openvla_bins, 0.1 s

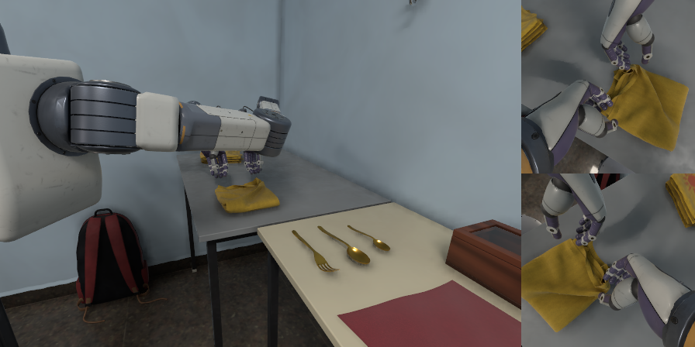R -17 -17 960, 18 96 -21, -61 28 74, 27, tips 15 26 125, 21 68 126, 4 68 125, -12 68 121, -27 70 109. L -141 -3 921, 19 96 -22, -34 -15 -93, 28, tips 15 -25 124, 21 -68 126, 4 -68 126, -13 -68 122, -27 -70 109. Camera 1142, 0 -95 -31

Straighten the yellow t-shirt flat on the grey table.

129 127 125 138 127 132 73 128 128 128 128 128 128 128 128 128 128 128 128 128 128 128 128 127 125 136 125 131 73 128 128 128 128 128 128 128 128 128 128 128 128 128 128 128
